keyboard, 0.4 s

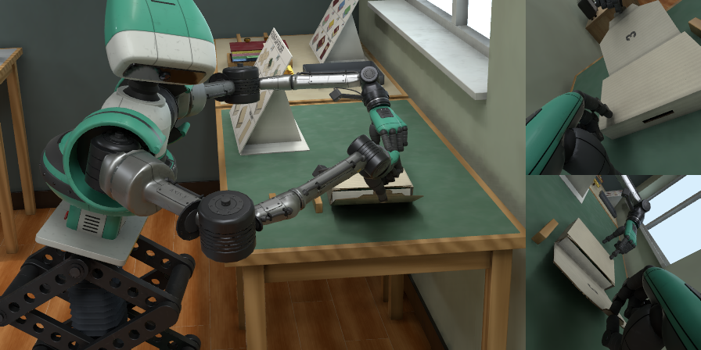R 228 671 1706, 32 89 32, 3 -35 94, 0, tips 17 37 106, 20 50 107, 6 43 70, -10 40 62, -21 40 56. L 274 718 2039, 5 98 -17, -26 17 95, 67, tips 15 12 123, 16 -97 126, 6 -44 74, -10 -40 66, -22 -39 60. Base. Camera 760, -1 34 94, 100 4 0

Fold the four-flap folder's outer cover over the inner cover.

R> f9 s4 k17 j1 middle 0 0 -3 ring 0 0 -3 little 0 0 -2 L> x3
